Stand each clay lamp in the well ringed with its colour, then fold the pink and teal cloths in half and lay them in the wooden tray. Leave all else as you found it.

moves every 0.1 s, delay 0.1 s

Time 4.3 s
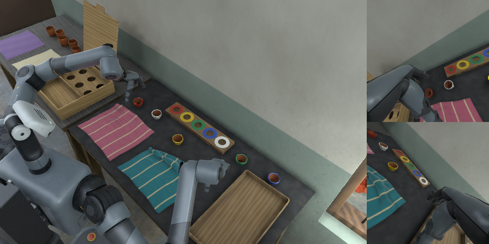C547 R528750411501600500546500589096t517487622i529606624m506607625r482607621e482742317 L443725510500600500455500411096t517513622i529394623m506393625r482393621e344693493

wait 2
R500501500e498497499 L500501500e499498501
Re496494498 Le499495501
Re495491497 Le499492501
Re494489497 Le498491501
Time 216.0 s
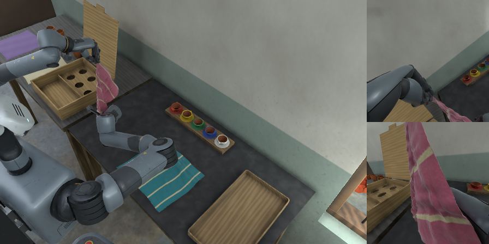C547 R406759509447573543560497580041t517518623i526576624m506576624r485576621e481707408 L406689520521595521431530434000t514460624i523453624m506452625r487453621e299690475

R518494487
R522493484e518489482
R525492481 L500500500
R526491480499500500500 L501500502
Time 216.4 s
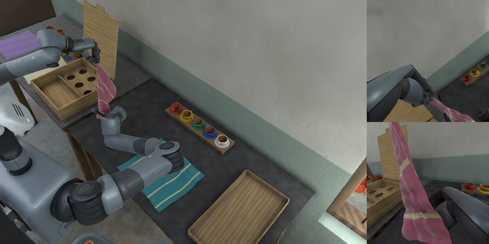C547 R414757503447573543560496580041t517518623i526576624m506576624r485576621e488704402 L406689520521595521431530434000t514460624i523453624m506452625r487453621e299690475

R527490481 L504499504
R526489482499500499500 L507499508
R526489483e514483476 L509499512
R526488484499500499500 L511499516
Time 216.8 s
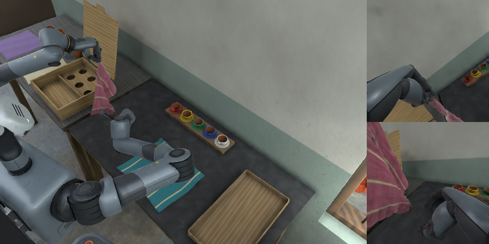C547 R426753494448574543560497580041t517518623i526576624m506576624r485576621e496700390 L408689522521595521431530434000t514460624i523453624m506452625r487453621e301691476

R526489484499500498500 L512498517
R523489485499500498500 L512499516
R520490487499500499500 L510498513
R514493490 L507499509
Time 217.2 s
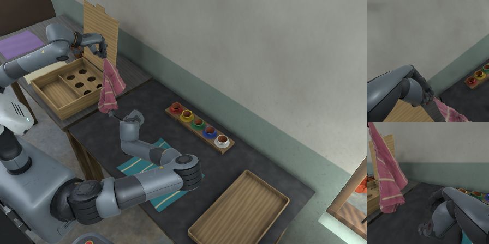C547 R437748487450576542561496579041t517518623i526576624m506576624r485576621e501693379 L413688529521596521431529434000t514460624i523453624m506452625r487453621e309692480

R509496494499500499500 L504499506
R504498497
hold
hold
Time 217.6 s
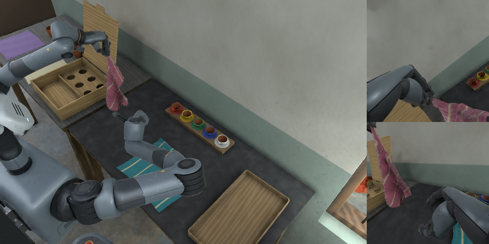C547 R441746484451577541560496580041t517518623i526576624m506576624r485576621e502690374 L415688532521596521431530434000t514460624i523453624m506452625r487453621e312693482

hold
hold
hold
hold
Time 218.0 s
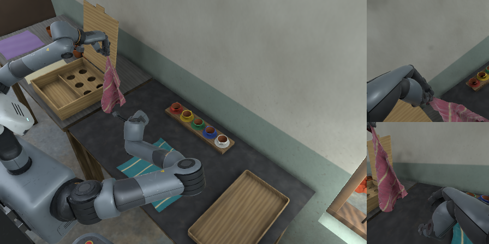C547 R441746484451577541560497580041t517518623i526576624m506576624r485576621e502690374 L415688532521595521431530434000t514460624i523453624m506452625r487453621e312693482

hold
hold
hold
hold
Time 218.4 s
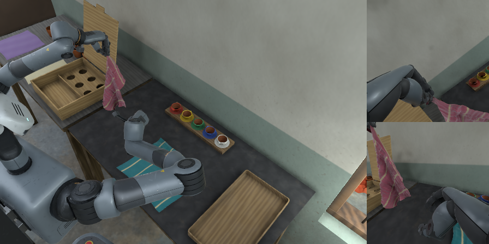C547 R441746484451577541560497580041t517518623i526576624m506576624r485576621e502690374 L415688532521595521431530434000t514460624i523453624m506452625r487453621e312693482

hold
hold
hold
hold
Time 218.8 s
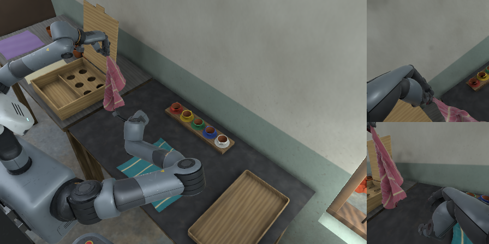C547 R441746484451577541560497580041t517518623i526576624m506576624r485576621e502690374 L415688532521595521431530434000t514460624i523453624m506452625r487453621e312693482

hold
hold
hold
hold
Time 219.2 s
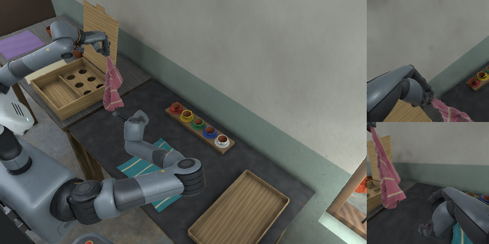C547 R441746484451577541560497580041t517518623i526576624m506576624r485576621e502690374 L415688532521595521431530434000t514460624i523453624m506452625r487453621e312693482

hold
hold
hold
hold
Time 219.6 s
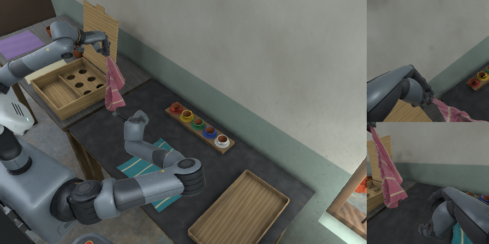C547 R441746484451577541560497580041t517518623i526576624m506576624r485576621e502690374 L415688532521595521431530434000t514460624i523453624m506452625r487453621e312693482

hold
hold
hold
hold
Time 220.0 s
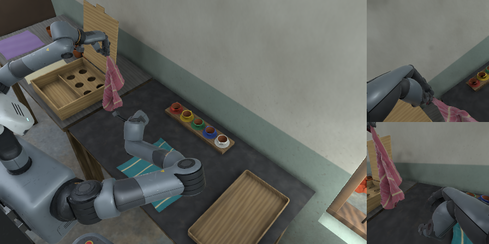C547 R441746484451577541560497580041t517518623i526576624m506576624r485576621e502690374 L415688532521595521431530434000t514460624i523453624m506452625r487453621e312693482

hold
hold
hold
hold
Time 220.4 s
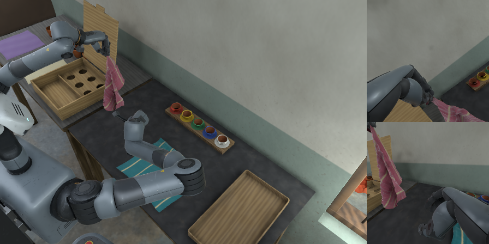C547 R441746484451577541560497580041t517518623i526576624m506576624r485576621e502690374 L415688532521595521431530434000t514460624i523453624m506452625r487453621e312693482

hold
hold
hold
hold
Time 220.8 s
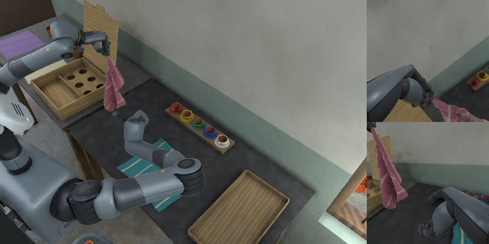C547 R441746484451577541560497580041t517518623i526576624m506576624r485576621e502690374 L415688532521595521431530434000t514460624i523453624m506452625r487453621e312693482

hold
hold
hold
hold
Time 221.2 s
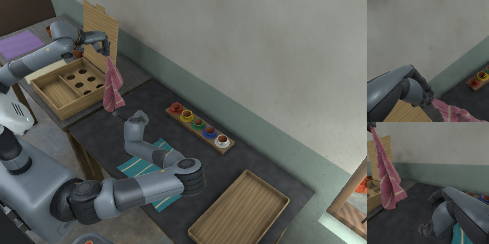C547 R441746484451577541560497580041t517518623i526576624m506576624r485576621e502690374 L415688532521595521431530434000t514460624i523453624m506452625r487453621e312693482

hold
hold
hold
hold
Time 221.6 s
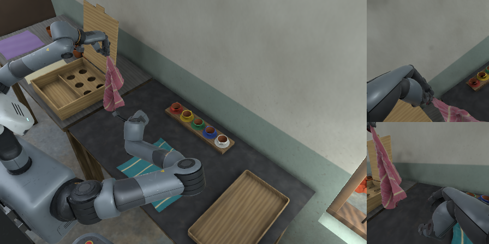C547 R441746484451577541560497580041t517518623i526576624m506576624r485576621e502690374 L415688532521595521431530434000t514460624i523453624m506452625r487453621e312693482

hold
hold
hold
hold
R500498503500501501500e498496504 L500500500500497500500
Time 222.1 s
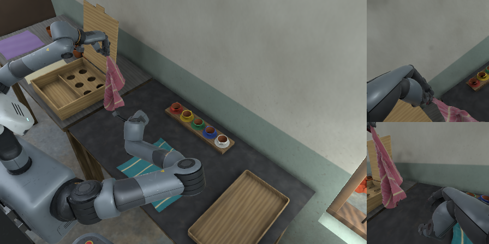C547 R441746484451577541560497580041t517518623i526576624m506576624r485576621e502690374 L415688532521595521431530434000t514460624i523453624m506452625r487453621e312693482

R500496506500503501500 L500499499500494500500
R500493508500505500500 L501499498500492500500
R499492509500506500500 L500500498500490500500
R499491511500507501500 L500500498500489500500
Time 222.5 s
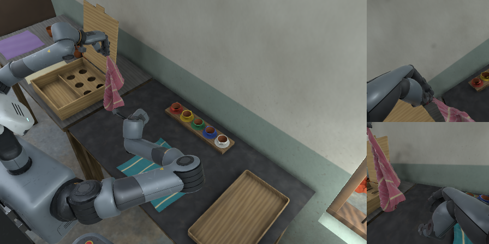C547 R441744486452576543564497577041t517518623i526576624m506576624r485576621e501688376 L415688532519595522437530428000t514460624i523453624m506452625r487453621e313692482

R499491512500507501500t500501500i500501500 L501500497500488500500
R499492511500507500500t500500501i500499500m500499500 L501500497500488500500
R499492511500507501500 L500500498500488500500
R499491511501507501500 L500499498500489500500
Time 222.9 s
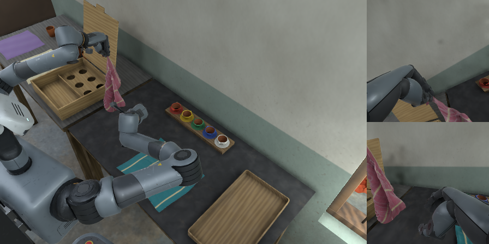C547 R441740492456576548572498570041t517519623i526576624m506576624r485576621e500688382 L415688531515596525450530418000t514460624i523453624m506452625r487453621e316692483

R499491511501507500500r500499500 L500500497500489500500
R500491512500507500500 L500500497500488500500
R499491512500506501500e493493512 L501500498500488501500
R499491511501507501500 L501500498500488501500e512496503
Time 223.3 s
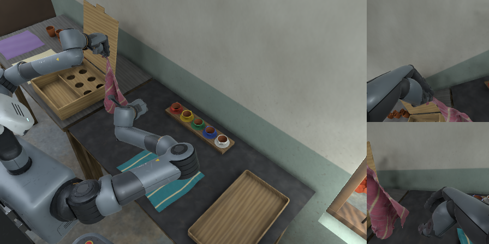C547 R441736497460575553579499562040t517518624i526575624m506575624r485575621e497687387 L415688530511596528466530411000t514460624i523453624m506452625r487453621e320691484

R500491511500507501500t500501499i500501500 L501500498500489500500
R499491511500507501500i500499500m500499500 L500499498501489500500
R499491511501507500500 L500500498500488500500
R499492511501507500500 L500500498500488500500
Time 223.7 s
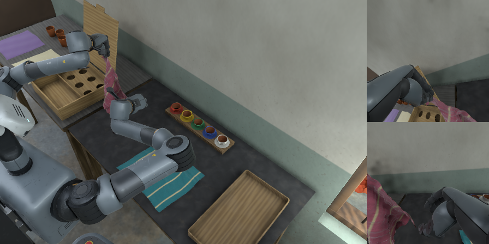C547 R441732502464574557585500553039t517519623i526575624m506575624r485575621e494685392 L415688529505595529482530406000t514459624i523453624m506452625r487453621e326690486

R499492511500506500500r500499500 L501500498500489500500
R499493509500505501500t500503500i500499500 L501500498500491500500
R499494507501504501500t500501500i500500501 L500499498500494500500
Rt500504500i500499500m500499500 L500499499500497501500
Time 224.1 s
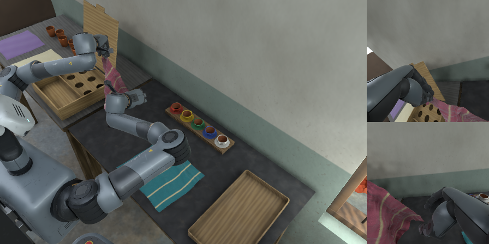C547 R440729507469573560589501545038t517520623i526574624m506574624r485574621e491684398 L415688529501595530497530405000t514459624i524453624m506452625r487453621e331689487

Rt500499500i500500501 L500500500
Ri500501500
Ri500501500
Rm500501500
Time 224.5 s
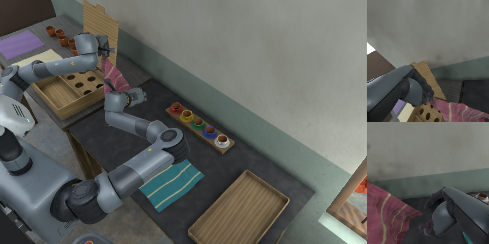C547 R441728508470573562590500544036t517521623i526574625m506573624r485574621e490684398 L415688529499596530500530404000t514459624i524453624m506452625r487453621e333689487

hold
R500500500
hold
hold
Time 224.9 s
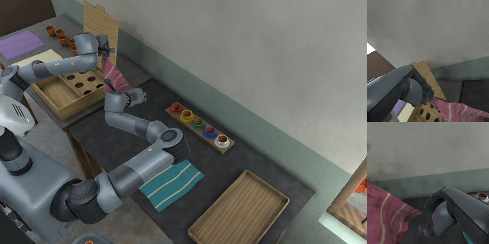C547 R441728508470573562590500544038t517520623i526574625m506574624r485574621e490684398 L415688529499596530499530404000t514459624i524453624m506452625r487453621e333689487

hold
hold
hold
hold
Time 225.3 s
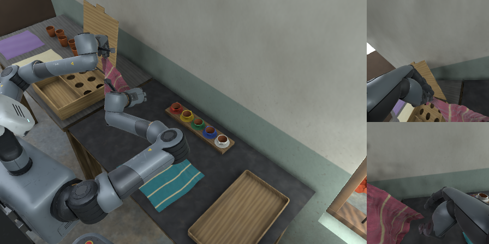C547 R441728508470573562590500544038t517520623i526574625m506574624r485574621e490684398 L415688529499596530499530404000t514459624i524453624m506452625r487453621e333689487

hold
hold
R500500500
hold
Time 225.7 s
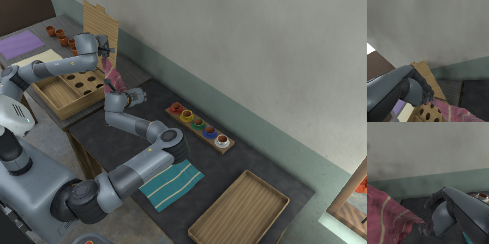C547 R441728508470573561590500544038t517520623i526574625m506574624r485574621e490684398 L415688529499596530499530404000t514459624i524453624m506452625r487453621e333689487

hold
hold
hold
hold
